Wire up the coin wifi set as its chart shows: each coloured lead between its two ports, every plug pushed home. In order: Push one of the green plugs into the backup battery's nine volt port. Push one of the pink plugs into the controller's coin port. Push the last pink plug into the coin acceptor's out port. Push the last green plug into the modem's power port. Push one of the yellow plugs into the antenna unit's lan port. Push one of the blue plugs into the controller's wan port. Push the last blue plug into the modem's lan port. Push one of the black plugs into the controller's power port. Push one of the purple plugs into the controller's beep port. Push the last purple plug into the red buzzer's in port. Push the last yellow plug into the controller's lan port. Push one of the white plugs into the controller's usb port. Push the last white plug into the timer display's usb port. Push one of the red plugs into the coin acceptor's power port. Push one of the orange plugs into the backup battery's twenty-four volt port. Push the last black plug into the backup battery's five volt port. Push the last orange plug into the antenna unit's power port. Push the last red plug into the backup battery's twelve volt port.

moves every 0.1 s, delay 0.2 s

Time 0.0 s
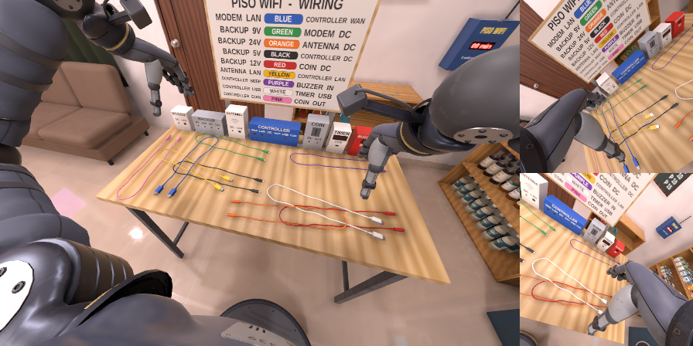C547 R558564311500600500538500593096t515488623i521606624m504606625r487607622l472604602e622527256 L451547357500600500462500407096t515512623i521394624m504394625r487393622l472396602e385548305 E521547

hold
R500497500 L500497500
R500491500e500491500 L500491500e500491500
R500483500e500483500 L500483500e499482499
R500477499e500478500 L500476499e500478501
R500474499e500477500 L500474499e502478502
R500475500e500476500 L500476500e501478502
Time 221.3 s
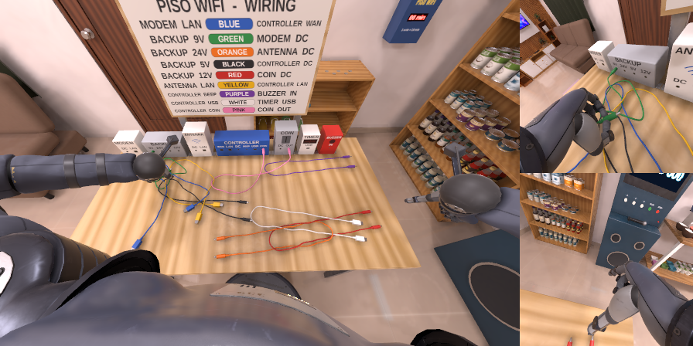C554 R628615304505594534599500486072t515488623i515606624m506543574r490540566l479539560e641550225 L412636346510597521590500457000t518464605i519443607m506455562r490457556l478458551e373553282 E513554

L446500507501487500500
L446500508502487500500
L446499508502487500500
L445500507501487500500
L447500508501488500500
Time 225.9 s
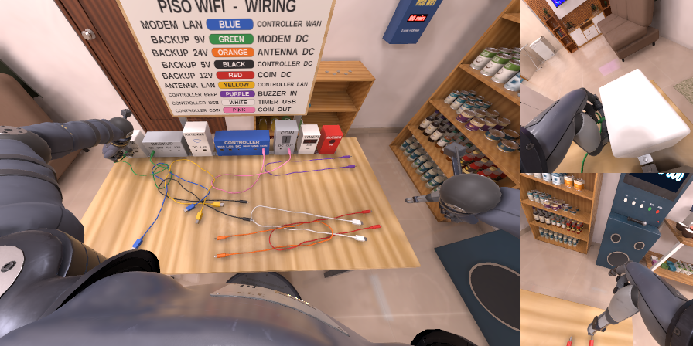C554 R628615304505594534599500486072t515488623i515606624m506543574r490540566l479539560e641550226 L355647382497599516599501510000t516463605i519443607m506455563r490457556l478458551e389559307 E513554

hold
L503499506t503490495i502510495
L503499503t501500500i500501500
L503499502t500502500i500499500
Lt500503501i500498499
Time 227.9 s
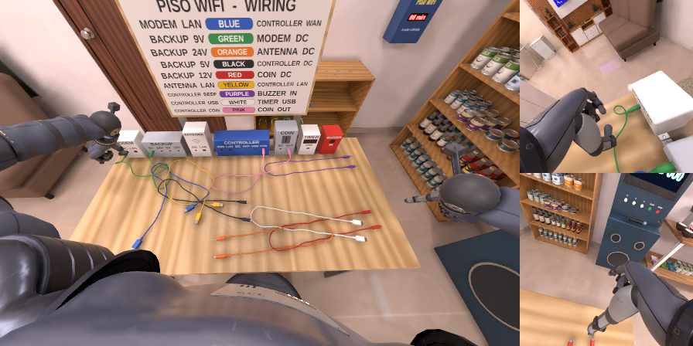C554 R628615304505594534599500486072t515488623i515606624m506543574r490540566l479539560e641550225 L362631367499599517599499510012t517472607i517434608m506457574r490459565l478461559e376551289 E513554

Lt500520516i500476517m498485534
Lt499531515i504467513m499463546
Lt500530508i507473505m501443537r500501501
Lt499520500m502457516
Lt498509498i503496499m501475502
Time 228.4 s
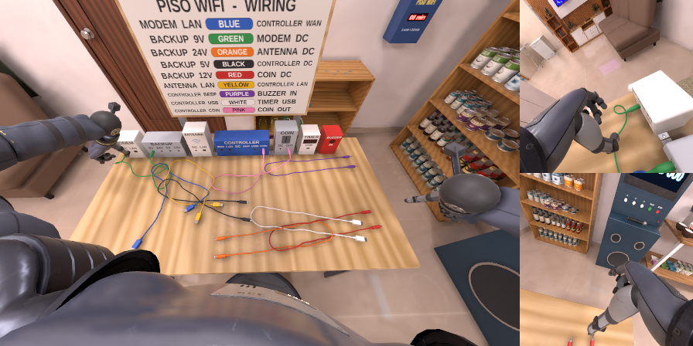C554 R628615304505594534599500486072t515488623i515606624m506543574r490540566l479539560e641550225 L362631367499599517599499510051t518492623i518408625m505443609r490459565l478461559e376551289 E513554

Lm500489499
hold
hold
hold
hold
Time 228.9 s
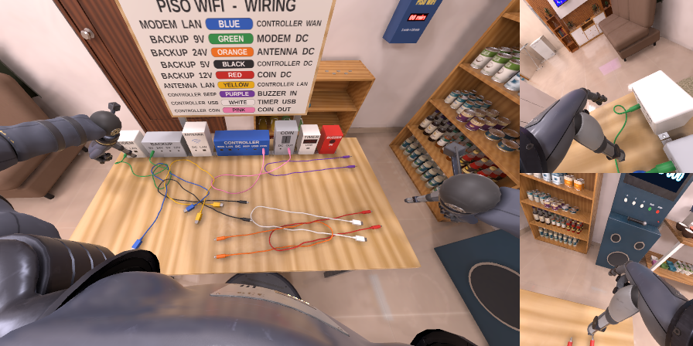C554 R628615304505594534599500486072t515488623i515606624m506543574r490540566l479539560e641550225 L362631367499599517599499510096t515512623i523396625m506394625r490460566l478461559e376551289 E513554

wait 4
Lt500498501i501500500m500501500
L503500498500497500500t500485501i500509500m500510500
L506500496500494500500t500483501i500511500m500512500
L512500494500489500500i500510499m500512500
L516500492500485500500t500489500i500511500m500512500
L519500490499482500500t500486500i500513500m500512500
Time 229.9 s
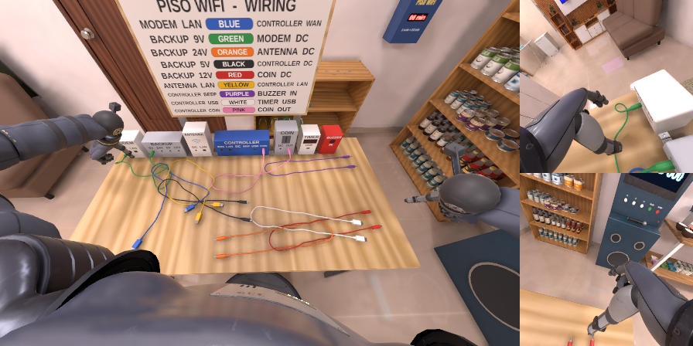C554 R628615304505594534599500486072t515488623i515606624m506543574r490540566l479539560e641550225 L364631366498599517599499516076t515497624i523407625m506404625r490460566l478461559e376551290 E513554

L520500489499481500500t500486500i500513500m500512500
L520500489499481499500t500489500i500512500m500512500
L520499490499481499500t500491500i500512500m500512500
L520499490499481500500t500493500i500507500m500512500
L520500489500481500500t500498500i500505500m500505500
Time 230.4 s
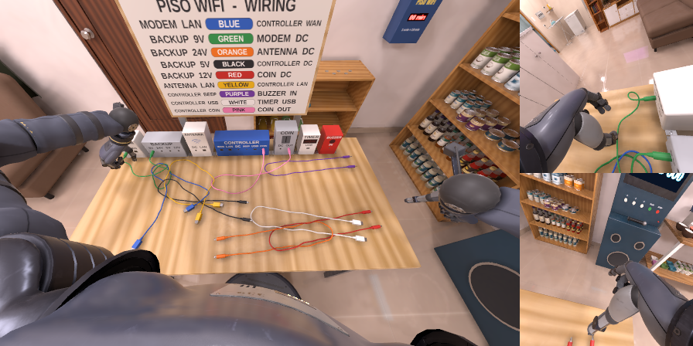C554 R628615304505594534599500486072t515488623i515606624m506543574r490540566l479539560e641550225 L374631360493599514588499548040t515480624i523425625m506423625r490460566l478461559e379551295 E513554

L520500489500481499500t500497500i500503500m500504500
L520500490499481499500t500495499i500504499m500502499r500500499
L520500490499481499500t500498500i500501500m500502500r500499500
L520500490499481500500t500495499i500503500m500503500r500500499
L520499489499481500500t500502500i500498500m500499500r500500501e505498507
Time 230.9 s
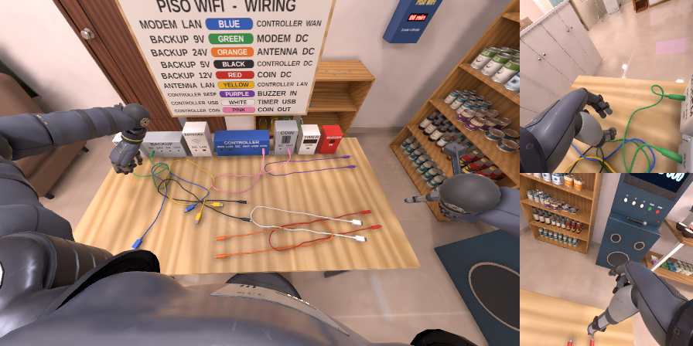C554 R628615304505594534599500486072t515488623i515606624m506543574r490540566l479539560e641550226 L384631355489599511566499575024t515472624i523434625m506433625r490460566l478461559e383551300 E513554

L520500489499481499500t500502500i500499500m500499500
L519500490500480499500m500499500
L519500489500480499500
L520499490500481499500
L520500490499481499500r500500499
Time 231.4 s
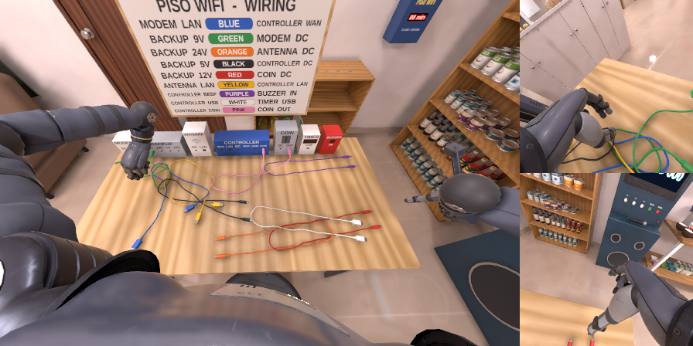C554 R628615304505594534599500486072t515488623i515606624m506543574r490540566l479539560e641550225 L394631349486599506535499594025t515473624i523433625m506433625r490460567l478461559e385552304 E513554

L520500490499481499500
L519500489500481499500
L519500489500481499500
L519500489500481499500
L519500489500481500500
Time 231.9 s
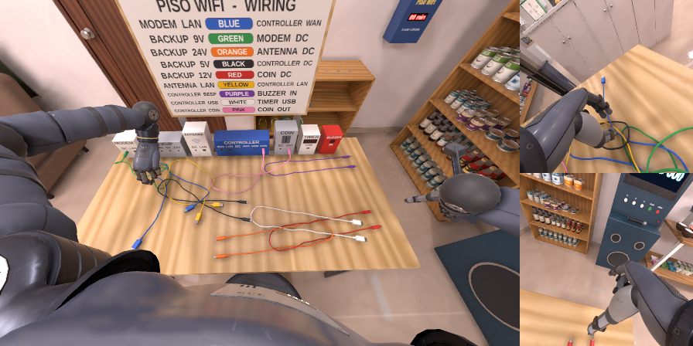C554 R628615304505594534599500486072t515488623i515606624m506543574r490540566l479539560e641550225 L405631343486599501501499600026t515474624i523433625m506433625r490460566l478461559e386553303 E513554

L519499490500481499500
L519499490500481499500
L519500490500481499500
L519500489500481499500
L519500489500481499500
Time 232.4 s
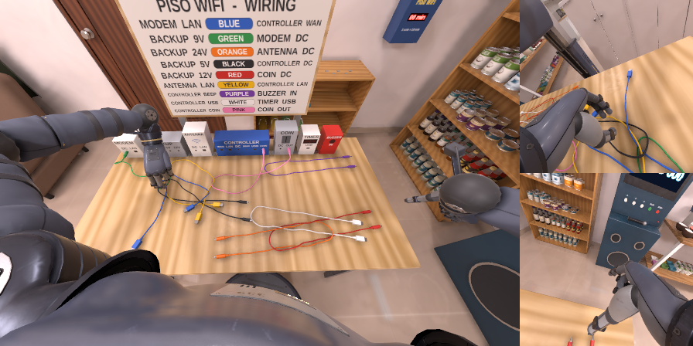C554 R628615304505594534599500486072t515488623i515606624m506543574r490540566l479539560e641550225 L415631337487599496466499594026t515474624i523433625m506433625r490460566l478461559e383553301 E513554

L520500489500481499500e493498490
L519500489500481499500e493496490
L519499490500481499500
L519499490500481499500
L519499489501481499500
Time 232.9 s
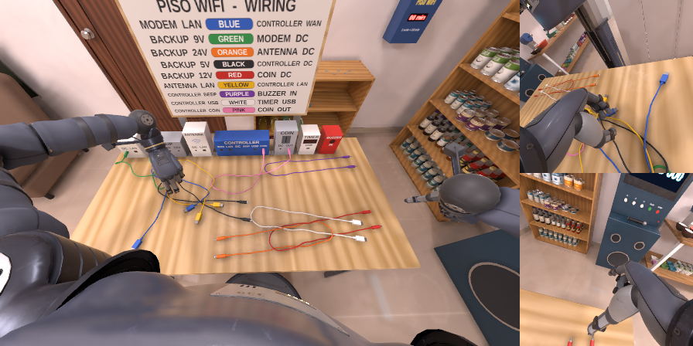C554 R628615304505594534599500486072t515488623i515606624m506543574r490540566l479539560e641550225 L426631331490599492436500576026t515474624i523433625m506433625r490460566l478461559e380553296 E513554

L519500489501480499500
L519500489500480500500
L519501489500481500500
L519504489500481499500
L519509489501481499500
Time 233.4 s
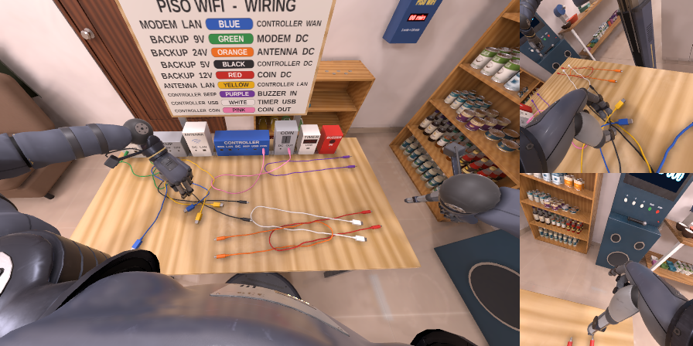C554 R628615304505594534599500486072t515488623i515606624m506543574r490540566l479539560e641550225 L437631324494599490411499546026t515474624i523433625m506433625r490460566l478461559e375553288 E513554

L518515489501482499500
L516518490500484499500
L513516493500487499500
L509511495501491500500
L504505497501496500500
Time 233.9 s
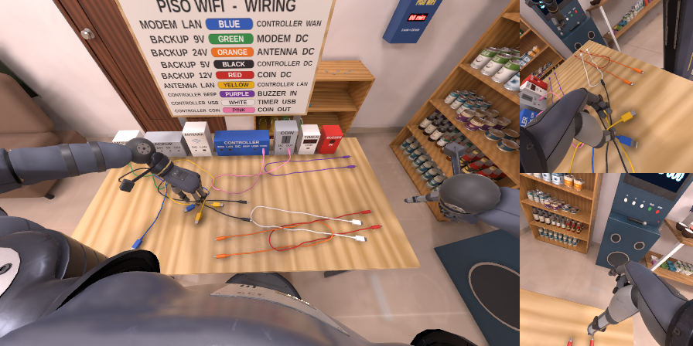C554 R628615304505594534599500486072t515488623i515606624m506543574r490540566l479539560e641550226 L446637319498599489402500519026t515474624i523433625m506433625r490460566l478461559e373554284 E513554

hold
L500500500
hold
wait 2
L500507495500502500500
L500514489500504500500
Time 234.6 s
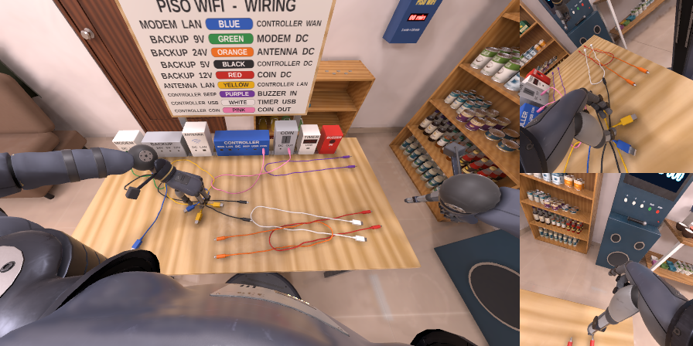C554 R628615304505594534599500486072t515488623i515606624m506543574r490540566l479539560e641550225 L447639318499599489401500513026t515474624i523433625m506433625r490460566l478461559e373554283 E513554

L500519486500505500500
L500521486499505500500
L499519491
L499516496500501500500
L500512499
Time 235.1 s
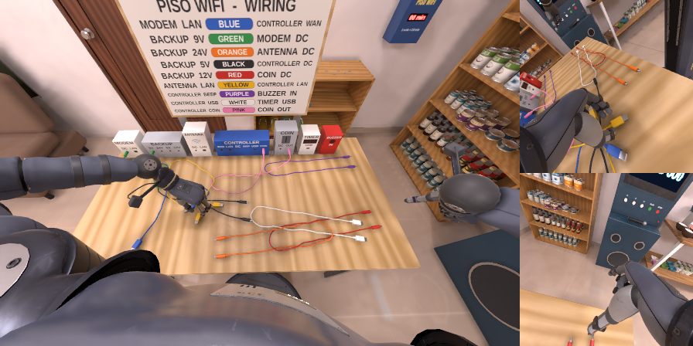C554 R628615304505594534599500486072t515488623i515606624m506543574r490540566l479539560e641550225 L447647313498599489402500519026t515474624i523433625m506433625r490460566l478461559e374556285 E513554

L500509499
L500505500
hold
Lt500498500i500501500
Lt501493499i500503499m500501500r500499498l501500499
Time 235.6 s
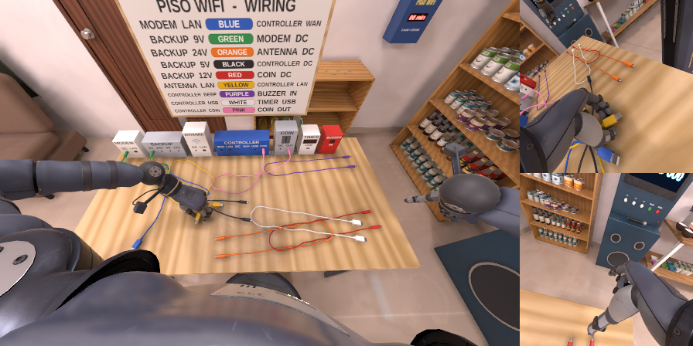C554 R628615304505594534599500486072t515488623i515606624m506543574r490540566l479539560e641550226 L447652312498599489402501520025t515474624i523433625m506434624r490460566l478461559e375558287 E513554

Lt501489498i500505499m500503500r500500497l501500497
Lt501487497i499506499m500505499r500500497
Li499505499m500505499r500500497l501500497
Lt501493498i499505499m500505499r500500497
Li500506499r500500497l500500498
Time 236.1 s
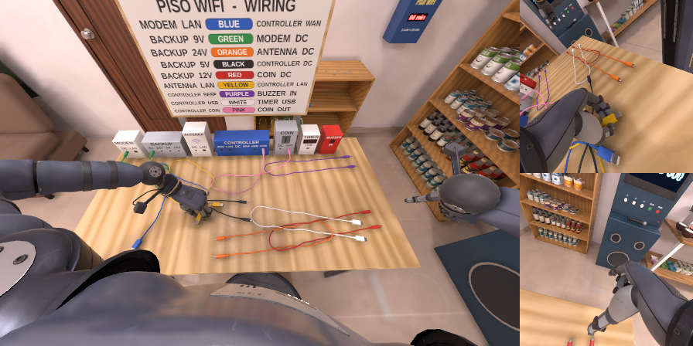C554 R628615304505594534599500486072t515488623i515606624m506543574r490540566l479539560e640550226 L447652312498599489402501520013t516465623i523437625m506436624r490460563l479461556e375558287 E513554

Lt501493498r500500497l500500498
Lt500492498m500504500l500500498
Li499506498r500499498l500499498
Lt501491497
Lt501490497i499506498m500504499r499499498l500499499
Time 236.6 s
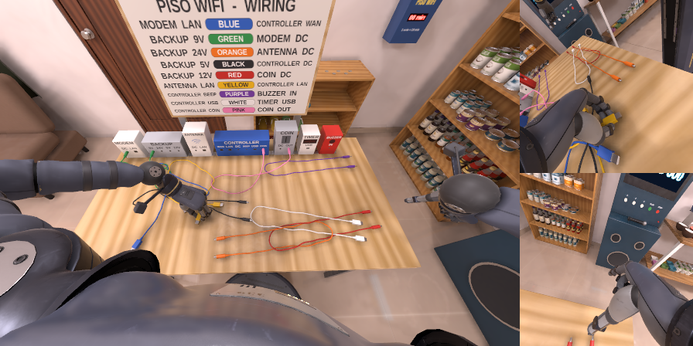C554 R628615304505594534599500486072t515488623i515606624m506543574r490540566l479539560e640550226 L447652312499599489402501520012t516465623i524438625m506438624r491460558l479460553e375558287 E513554

hold
hold
Lr500498499l500499499
hold
hold
L500500500500500500500
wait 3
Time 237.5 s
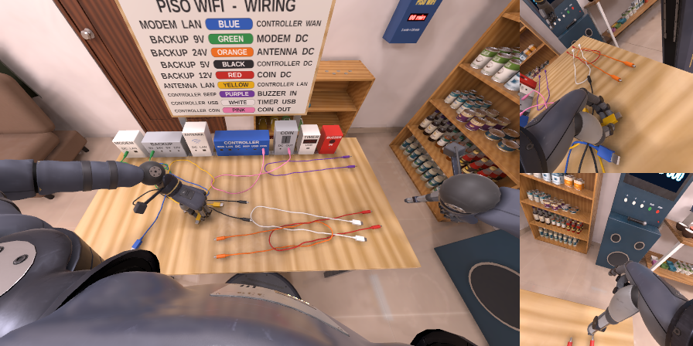C554 R628615304505594534599500486072t515488623i515606624m506543574r490540566l479539560e641550225 L447652312499599489402501520012t516465623i524438625m507438624r490457556l478458551e375558287 E513554

L500500500
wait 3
Lt501493498i499504499m499503499
Lt500498500i500501500m500501500
Lt500501500i500499500m500499500
Lt500502500i500498500m500498500
Lm500498500
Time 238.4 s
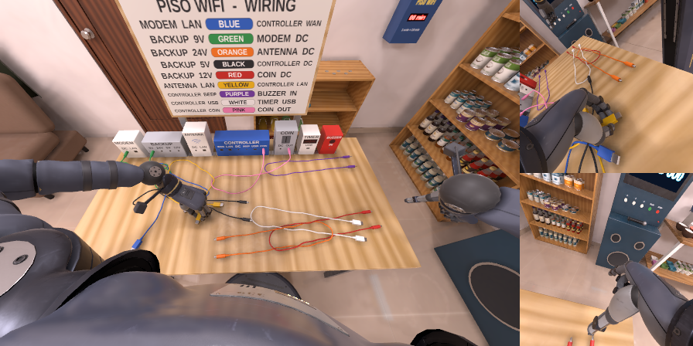C554 R628615304505594534599500486072t515488623i515606624m506543574r490540566l479539560e641550225 L447652312499599489402501520013t515466624i523438625m506438624r490457556l478458551e375558287 E513554

hold
hold
hold
hold
L499498500m501499500
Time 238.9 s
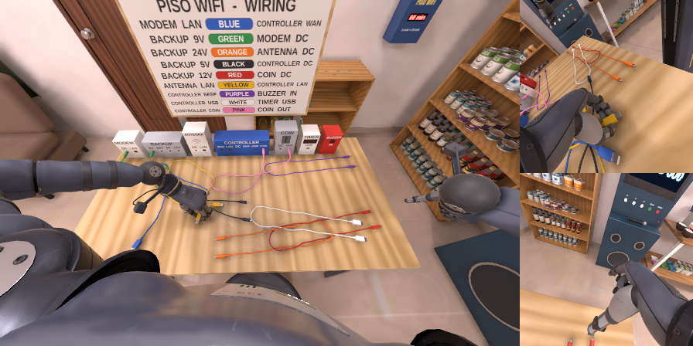C554 R628615304505594534599500486072t515488623i515606624m506543574r490540566l479539560e641550225 L447652312499599489402501520016t515467623i523436625m506436624r490457556l478458551e375558287 E513554

L499494499500500501500
L499486498t500502500r500501502l500501502
L500478496m499500501r500500503l501502502
L500470493t500503501i500499500m499499501r500501504l501503503
L501465489t500503501r500503504l501501506
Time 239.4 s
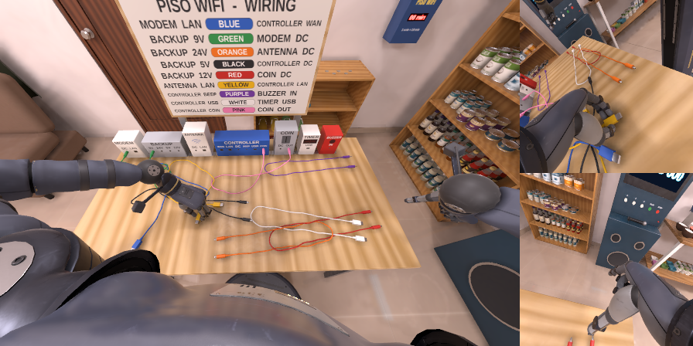C554 R628615304505594534599500486072t515488623i515606624m506543574r490540566l479539560e641550225 L447648312498599489402500520018t515468623i523436625m507435624r490458557l478459552e374556284 E513554

L501464487r500503504
L501466487i500499500r500501503
L500474490r500500502l500500502
L500483494r500500502
L500492497r500500502
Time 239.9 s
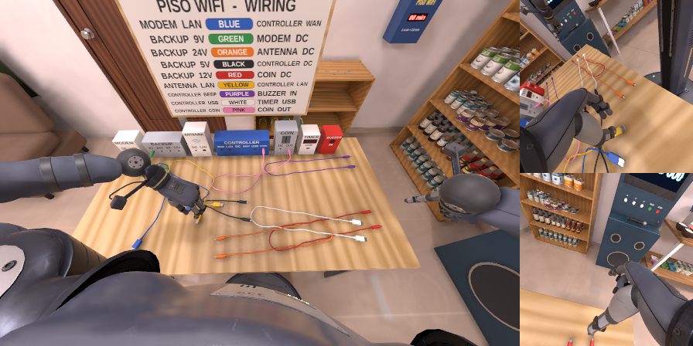C554 R628615304505594534599500486072t515488623i515606624m506543574r490540566l479539560e641550226 L447632307498599490402500520022t515471624i523435625m506435625r490461563l479460558e370553274 E513554

hold
Lr500499501
hold
L500502501t500503500i500498500m500497500
L499510504499500497500
L498519508498501493500t500502500
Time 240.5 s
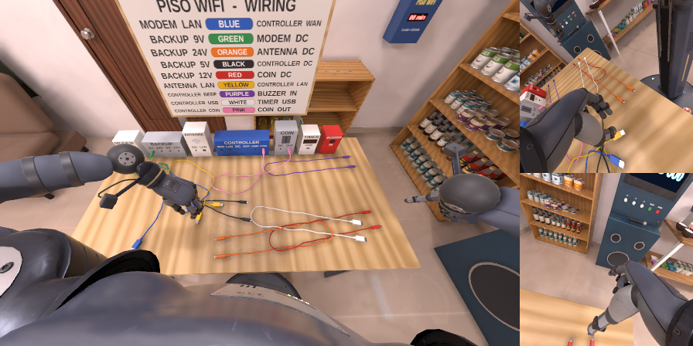C554 R628615304505594534599500486072t515488623i515606624m506543574r490540566l479539560e641550225 L447627305498599489402500520022t515472624i523434625m506435625r490460566l479461559e369552271 E513554

R500500500 L498527511498501489500
L497531513498501488500
L497533514498500488500
L498531512498500489500
L498525507499500493500
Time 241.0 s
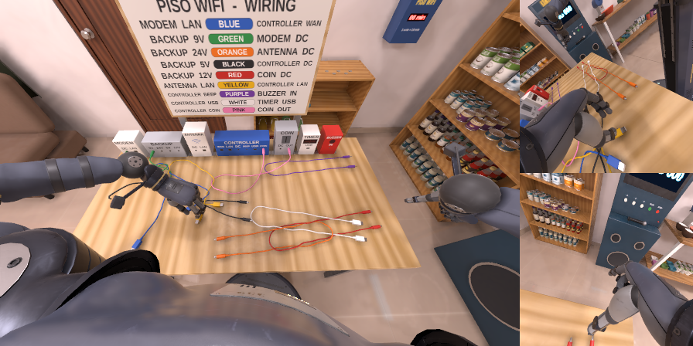C554 R628615304505594534599500486072t515488623i515606624m506543574r490540566l479539560e641550225 L447638309511598486403514521027t515474624i523432625m506432625r490460566l479461559e371554277 E513554

L499519503500501497500
L500514501
L500510500500500500500
hold
L500503499
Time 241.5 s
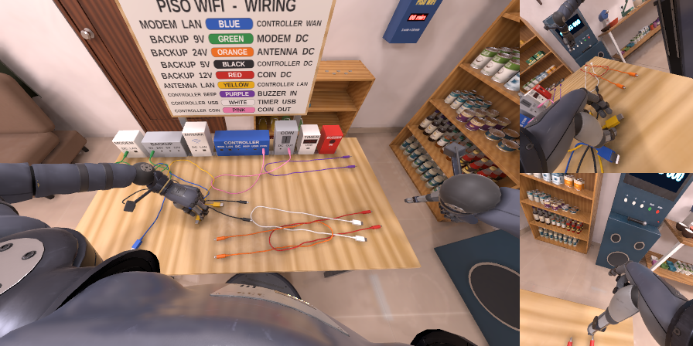C554 R628615304505594534599500486072t515488623i515606624m506543574r490540566l479539560e641550225 L447651313522596483406525521027t515474624i523432625m506432625r490460566l479461559e375559286 E513554

hold
hold
Lt500497500i500504500m500504500
hold
Lt500497500i500504500m500504500
Lt500497500i500504500m500504500
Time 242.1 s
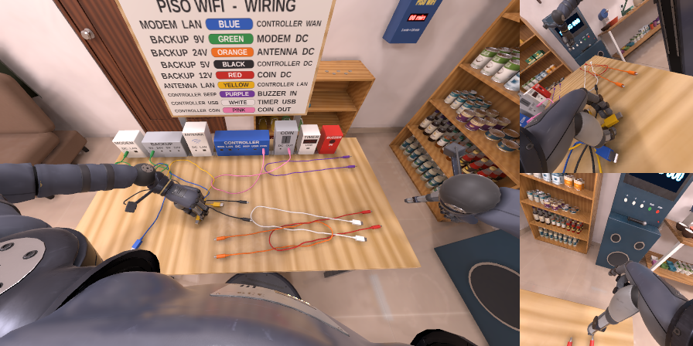C554 R628615304505594534599500486072t515488623i515606624m506543574r490540566l479539560e641550226 L447651313521596484405525521023t515472624i523434625m506434625r490460566l479461559e375559286 E513554

Li500504500m500504500
Li500504500m500504500
L500501500t499498500i500504500m500504500
Lt500501500i500500499m499500500
Lt500496499i500502499m500502499r500500499l500500499
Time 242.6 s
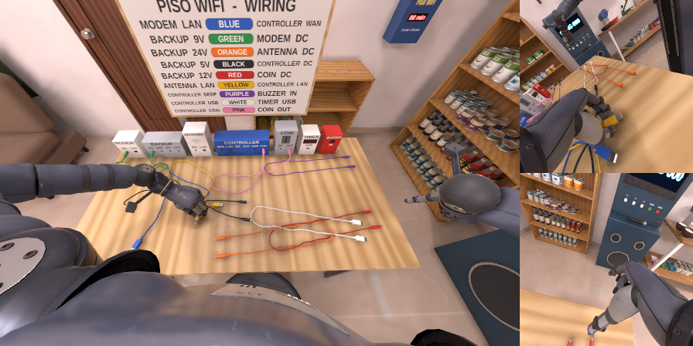C554 R628615304505594534599500486072t515488623i515606624m506543574r490540566l479539560e641550225 L447651313522596483405525521014t515469624i524440626m506440625r490460566l479461559e375559286 E513554

Lt501490497i499504498m500504497r500500497l500500497
Lt501488496i499506498m500506497l501500497
Lt501489497r500500497
Li499506498r500500497l501499498
Ll500500498
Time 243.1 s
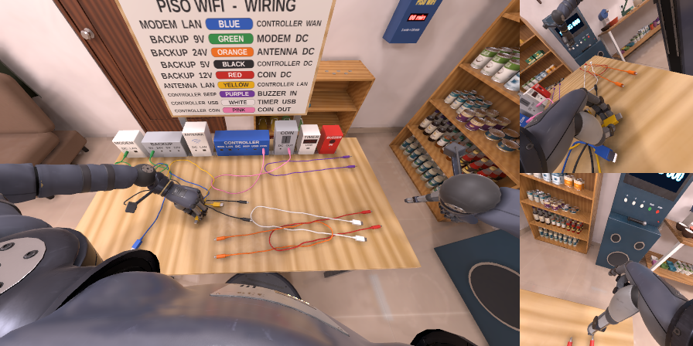C554 R628615304505594534599500486072t515488623i515606624m506543574r490540566l479539560e641550225 L447651312522596483406525521012t516467623i524440625m506440624r490460563l479461557e375559286 E513554

Lr500500497l500500498
L500500500t501486495i499508497m500507497l500500498
L500496500t502478491i498512496m499511495r500499497l500499498
L500491500t502476491m499512495l500499498
L500485501500501500500i498513496
L500482502500504500500r499499499l500499499
L500484504500509500500l500499499
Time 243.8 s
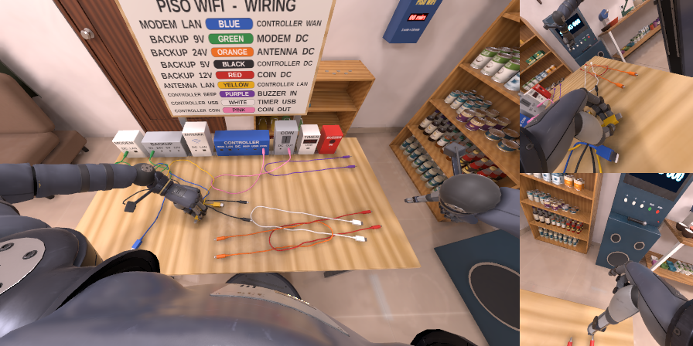C554 R628615304505594534599500486072t515488623i515606624m506543574r490540566l479539560e641550225 L447650312522596483405525521011t516466623i524441625m506441624r490459558l479459552e374559285 E513554

L500489507499513501500e507498516
L500492510499516502500t502476490r500499499
L500494511500518502500
L500495510500519502500
L500496510500519502500
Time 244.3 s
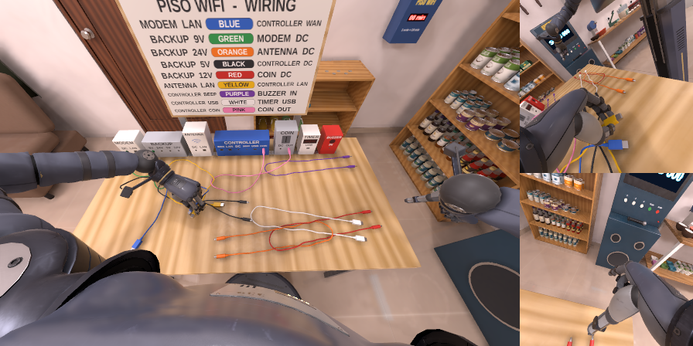C554 R628615304505594534599500486072t515488623i515606624m506543574r490540566l479539560e641550225 L447642315517596479410524538010t516466623i524441625m506441625r490458557l478458551e376557290 E513554

L500497510500519502500
L500498510500519502500
L501499510500519503500
L500499509501519503500
L500499509501519502500
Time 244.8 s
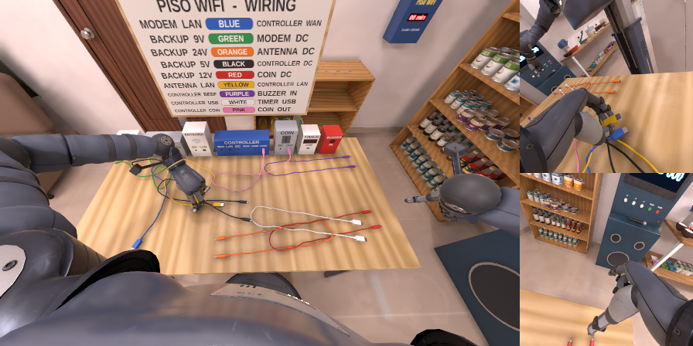C554 R628615304505594534599500486072t515488623i515606624m506543574r490540566l479539560e641550225 L446641320506597476428521566010t516466623i524441625m506440625r490458556l478458551e385558302 E513554

L500499509501519502500
L501500509501519502500
L500500509501519502500e520499518
L500500509501519502500e520498517
L500499509501518502500e518497515
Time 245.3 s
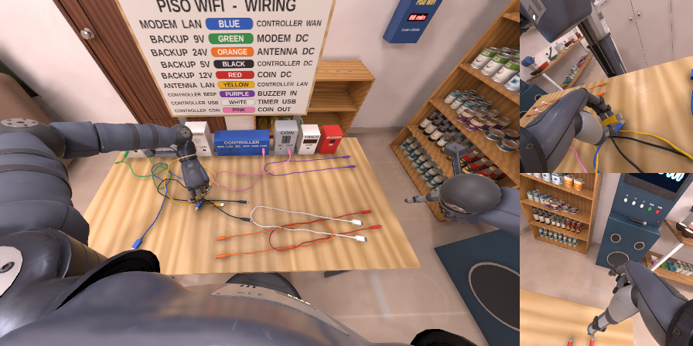C554 R628615304505594534599500486072t515488623i515606624m506543574r490540566l479539560e641550225 L446640326493597478458517589010t516466623i524441625m506440625r490458556l478458551e396559314 E513554

L500499509501518502500
L500499509502519501500
L500499508502519501500i497513494r500499500
L499499508502519502500
L499499508502519502500
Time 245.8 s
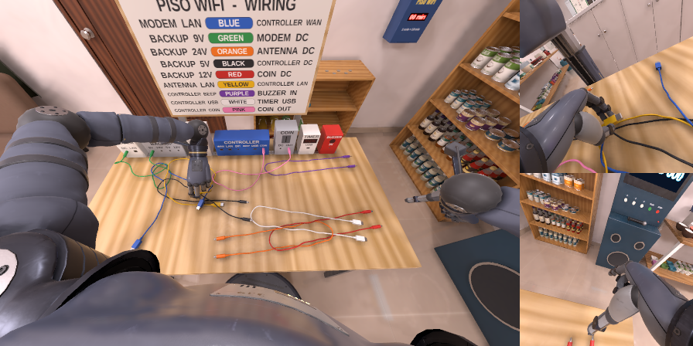C554 R628615304505594534599500486072t515488623i515606624m506543574r490540566l479539560e641550225 L445640330484597483486515598010t515466623i524441625m506440625r490458556l478458551e404558319 E513554

L500500509502519501500
L500500508501519501500
L499499508502518501500
L499499508502518501500
L499499509502519500500
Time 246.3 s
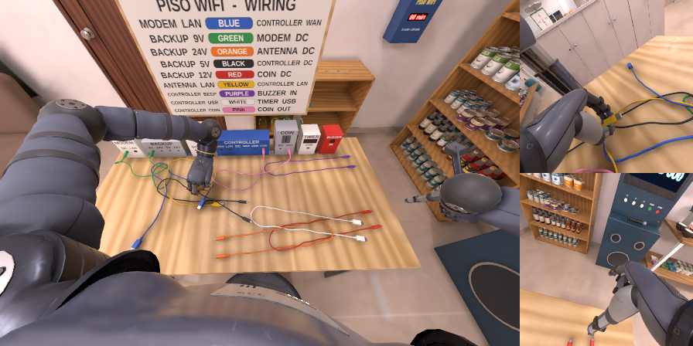C554 R628615304505594534599500486072t515488623i515606624m506543574r490540566l479539560e641550225 L445640335478597493521512597010t515466623i523441625m506440625r490457556l478458551e411557323 E513554

L499500508502519500500
L498500508502519501500
L498499508502519501500
L499499508502518500500e504492502
L499499508502518500500
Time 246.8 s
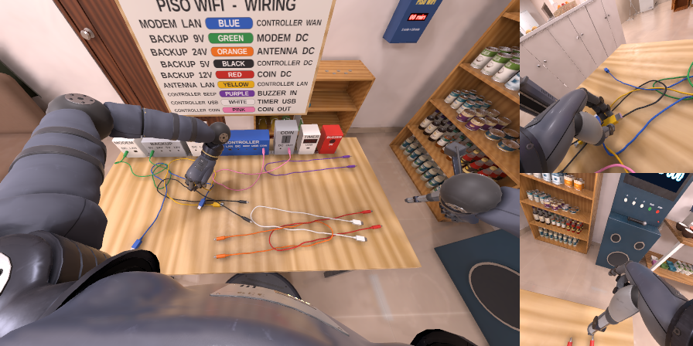C554 R628615304505594534599500486072t515488623i515606624m506543574r490540566l479539560e641550225 L444640340477597504552509585010t515466623i523441625m506440625r490457556l478458551e414555325 E513554

L498500508502519500500
L498500508502519499500
L498499509503518499500
L498499509503518499500
L498499508502519499500
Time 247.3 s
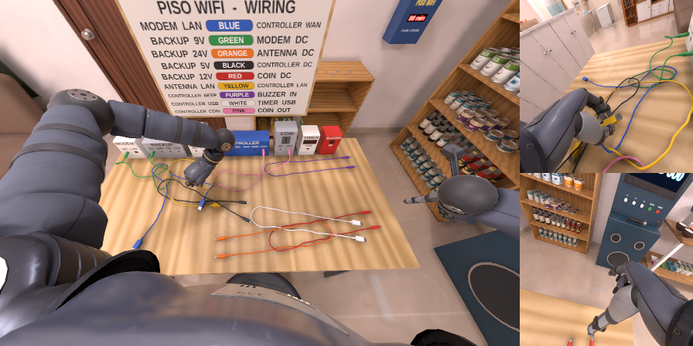C554 R628616304505594534599500486072t515488623i515606624m506543574r490540566l479539560e641550226 L443641345481597515578506562010t515466623i523441625m506440625r490457556l478458551e415553326 E513554

L498499508502519499500
L498499509502518499500
L497500509502518499500
L497500509502518499500
L497499510501518499500e487503493
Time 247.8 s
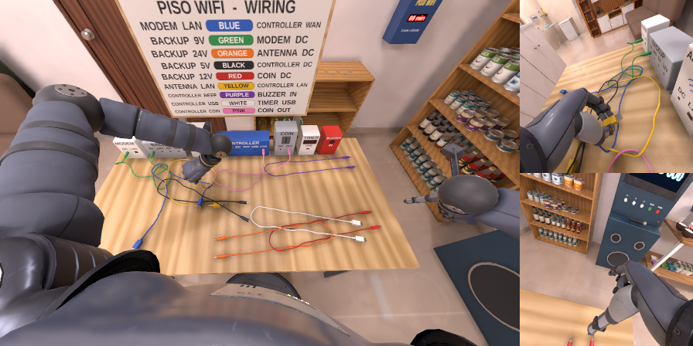C554 R628616304505594534599500486072t515488623i515606624m506543574r490540566l479539560e641550226 L443640350490596525595502532010t515466623i523441625m506440625r490457556l478458551e413550325 E513554

L497499513501515499500
L498500517501511499500
L499499520501507499500e497503499
L499500517e498506500
Re500501499 L499500512e499507499
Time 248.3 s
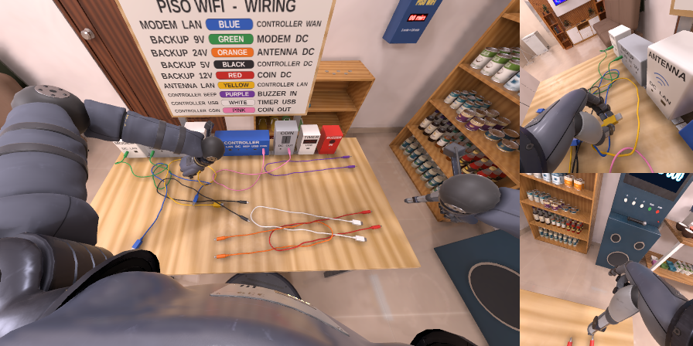C554 R628615304505594534599500486072t515488623i515606624m506543574r490540566l479539560e641550225 L442639357499596528600500504010t515466623i523441625m506440625r490457556l478458551e408549322 E513554

L500499506
hold
hold
hold
hold
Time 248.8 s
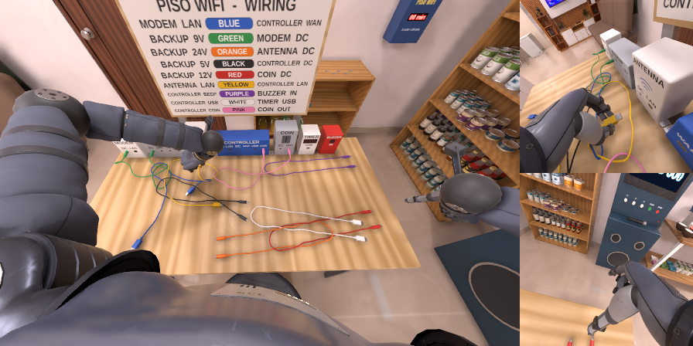C554 R628615304505594534599500486072t515488623i515606624m506543574r490540566l479539560e641550225 L442639363500596528600499501010t515466623i523441625m506440625r490457556l478458551e407551322 E513554

L500502508498500500500
L499504516494500499500
L499505524491500498500
L499506528490500498500
L500505527492501498500
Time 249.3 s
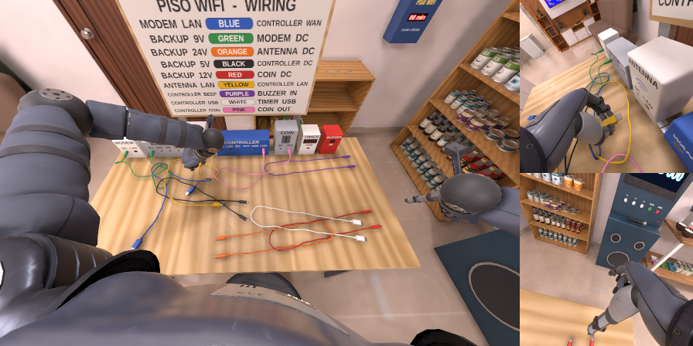C554 R628615304505594534599500486072t515488623i515606624m506543574r490540566l479539560e641550225 L442640367501597523600499501010t515466623i523441625m506440625r490457556l478458551e409552323 E513554

L499504522494501498500
L499502516497500499500
L499500512499500500500
L500499509
L500500507
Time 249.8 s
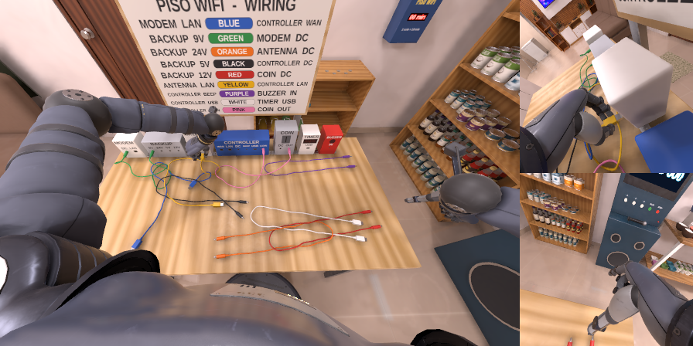C554 R628615304505594534599500486072t515488623i515606624m506543574r490540566l479539560e641550225 L442642377504599511600496501010t515466623i523441625m506440625r490457556l478458551e415554325 E513554

L500500505
L500500504
L500500504
hold
Lt504477491i498512496m500513494
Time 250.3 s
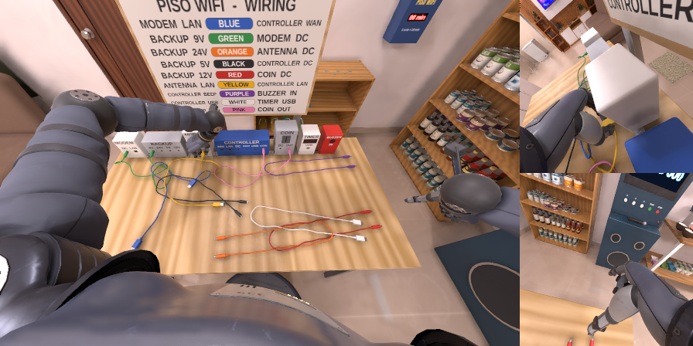C554 R628615304505594534599500486072t515488623i515606624m506543574r490540566l479539560e641550226 L442642381504599511600496501010t514466623i523441625m506440625r490457556l478458551e417554327 E513554

hold
hold
L502500502500497500500
L502500503501495500500
L503500505502496500500
